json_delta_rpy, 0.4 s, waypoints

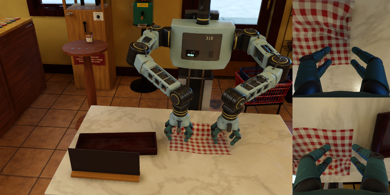R 523 -87 896, -16 0 -99, 1 -100 0, 50, tips 19 -33 131, 19 33 131, -19 33 131, -19 -33 131. L 520 106 896, -17 0 -99, -1 100 0, 49, tips 19 33 131, 19 -33 131, -19 -33 131, -19 33 131. Base. Camera 1441 -95 1606, -86 -12 -50, -14 99 0

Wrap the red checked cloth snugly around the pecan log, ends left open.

{"right": {"position": {"x": 45.9, "y": -10.4, "z": -3.0}, "rotation": {"roll": 0.3, "pitch": -9.1, "yaw": 0.0}, "thumb": {"thumb_x": 0.0, "thumb_y": 0.1, "thumb_z": 0.0}, "index": {"index_x": 0.0, "index_y": 0.0, "index_z": -0.5}, "middle": {"middle_x": 0.0, "middle_y": 0.5, "middle_z": 0.0}, "ring": {"ring_x": 0.0, "ring_y": -0.4, "ring_z": 0.0}}, "left": {"position": {"x": 42.4, "y": 13.5, "z": -2.6}, "rotation": {"roll": -0.1, "pitch": -9.3, "yaw": 0.0}, "grip": 0.45, "thumb": {"thumb_x": 0.0, "thumb_y": 0.1, "thumb_z": 0.0}, "index": {"index_x": 0.0, "index_y": -0.5, "index_z": 0.0}, "middle": {"middle_x": 0.0, "middle_y": -0.6, "middle_z": 0.3}, "ring": {"ring_x": 0.0, "ring_y": -0.1, "ring_z": -0.1}}, "base": {"forward": 0.0, "left": 0.2, "turn_left": 0.0}}
